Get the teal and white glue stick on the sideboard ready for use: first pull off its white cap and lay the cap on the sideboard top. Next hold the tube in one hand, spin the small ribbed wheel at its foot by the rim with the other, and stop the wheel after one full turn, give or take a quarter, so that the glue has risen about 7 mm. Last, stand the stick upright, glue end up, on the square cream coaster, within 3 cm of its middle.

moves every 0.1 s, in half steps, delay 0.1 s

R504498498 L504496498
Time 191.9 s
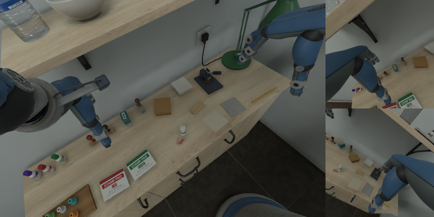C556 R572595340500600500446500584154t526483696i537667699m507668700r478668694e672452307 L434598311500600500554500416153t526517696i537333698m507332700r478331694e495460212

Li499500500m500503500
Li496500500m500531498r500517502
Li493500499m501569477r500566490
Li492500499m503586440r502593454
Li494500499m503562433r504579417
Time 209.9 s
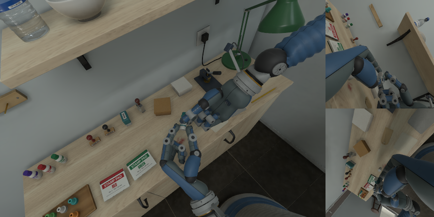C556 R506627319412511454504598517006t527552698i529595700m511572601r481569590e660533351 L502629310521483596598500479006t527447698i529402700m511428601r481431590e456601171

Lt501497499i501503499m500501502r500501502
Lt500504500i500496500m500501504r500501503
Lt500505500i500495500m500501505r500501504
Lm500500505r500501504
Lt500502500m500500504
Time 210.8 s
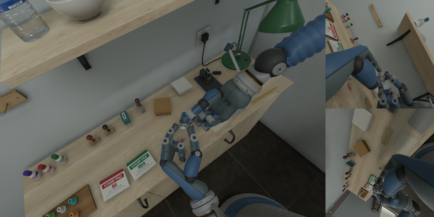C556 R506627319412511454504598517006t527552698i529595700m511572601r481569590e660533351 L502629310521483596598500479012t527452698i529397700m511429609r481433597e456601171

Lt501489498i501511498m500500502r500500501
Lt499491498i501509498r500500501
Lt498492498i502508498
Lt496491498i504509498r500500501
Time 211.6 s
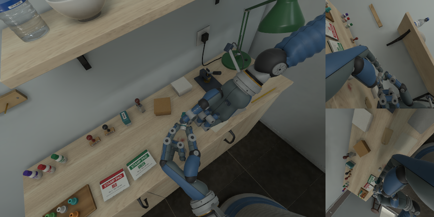C556 R506627319412512454504598517006t527552698i529595700m511572601r481569590e660533351 L502629310521483596598500479001t518445698i536405700m511430612r481433599e456601171

Rt503522493i503480493 Lt497487499i504511498
Li502511498r500500501
Lt496497500i503503500
Lt496501499i505499499
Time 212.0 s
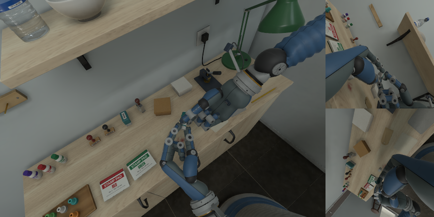C556 R506627319412512454504598517006t527552698i529595700m511572601r481569590e660533351 L502629309521483596598500479000t510438698i544410700m511430612r481433599e456601171

Lt496503500
Lt500506500i500494500
Lt508509500i493491500
Lt515510500i485490501
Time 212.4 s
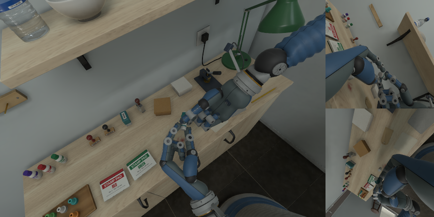C556 R506627319412511454504598517006t527552698i529595700m511572601r481569590e660533351 L502629310521483596598500479000t508442698i547406700m511430612r481433600e456601171

Lt517508500i484493500m500500501
Lt511502500i489499500
Lt506495499i496506499
Lt503490498i500510498
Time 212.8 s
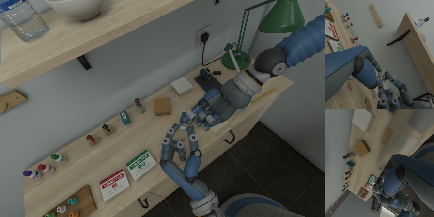C556 R506627319412511454504598517006t527552698i529595700m511572601r481569590e660533351 L502629310521483596598500479010t525450698i529398700m511430613r481433600e456601171

Lt500490498i501510498
Lt499492498
Lt497492498i503508498
Lt497491498i505509498
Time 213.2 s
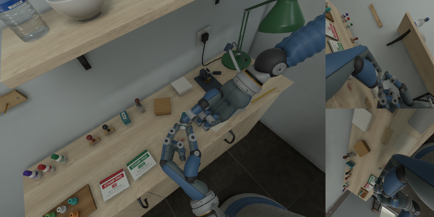C556 R506627319412511454504598517006t527552698i529595700m511572601r481569590e660533351 L502629310521483596598500479005t525447697i529403700m511430613r481433600e456601171

Lt495490498i506509498
Lt495489499i507510498
Lt495488499i506511498
Lt496487499i505512498
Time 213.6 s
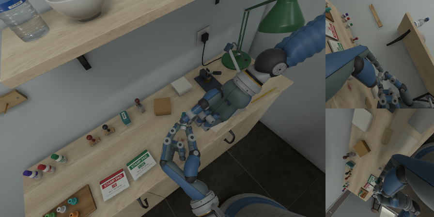C556 R506627319412511454504598517006t527552698i529595700m511572601r481569590e660533351 L502629310521483596598500479001t517444698i538405700m511430613r481433600e456601171

Lt498487499i503512498
Lt496496500i503504500
Lt497500500i504500500
Lt496502500i505497500
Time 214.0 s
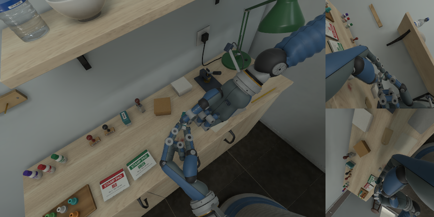C556 R506627319412512454504598517006t527552698i529595700m511572601r481569590e660533351 L502629309521483596598500479000t509439698i546410700m511430613r481433600e456601171

Lt498504500i502496500
Lt504508500i495492500
Lt513510500i487491500
Lt518509500i484492500
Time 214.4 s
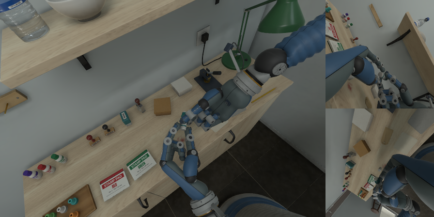C556 R506627319412512454504598517006t527552698i529595700m511572601r481569590e660533351 L502629310521483596598500479004t512446698i542402700m511430613r481433600e456601171

Lt514505499i487496499
Lt508498499i493503499
Lt503492499i498508499
Lt502490499i501511499
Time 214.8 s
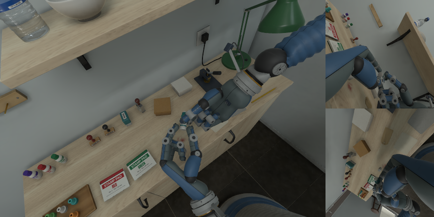C556 R506627319412511454504598517006t527552698i529595700m511572601r481569590e660533351 L502629310521483596598500479008t526449697i529400700m511430613r481433600e456601171

Lt499491498
Lt498492498i503508498
Lt496491498i504509498
Lt495490498i505509497
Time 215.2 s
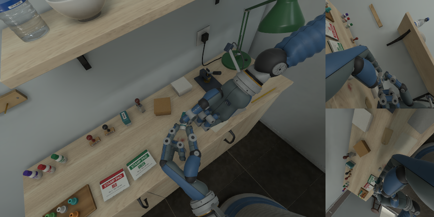C556 R507627319412511454504598517006t527552698i529595700m511572601r481569590e660533351 L502629309521483596598500479005t524447698i531403700m511430613r481433600e456601171

Lt495489498i506510497
Lt495488499i506511498
Lt497487499i506511498
Lt498488499i504511498
